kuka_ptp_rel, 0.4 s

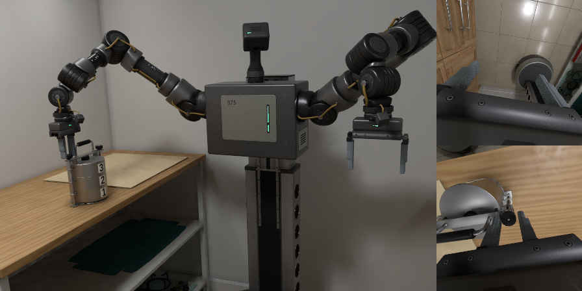R joints -27 139 -2 95 -48 39 -156, 464 -565 1049, 0 -1 -100, 99 13 0, 33. L joints -26 132 25 105 -70 33 130, 452 475 1082, 0 0 -100, 0 -100 0, 110. Torso joints 695. Base. Camera 1528 587 1368, -87 -45 -21, -45 89 -4

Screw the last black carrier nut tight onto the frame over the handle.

R: PTP_REL {A1 -0.59, A2 -2.28, A3 4.06, A4 -0.73, A5 -5.33, A6 -1.23, A7 26.13}
R: GRIP(10.1)
L: PTP_REL {A1 -0.06, A2 0.03, A3 0.00, A4 -0.06, A5 0.02, A6 0.01, A7 -0.02}
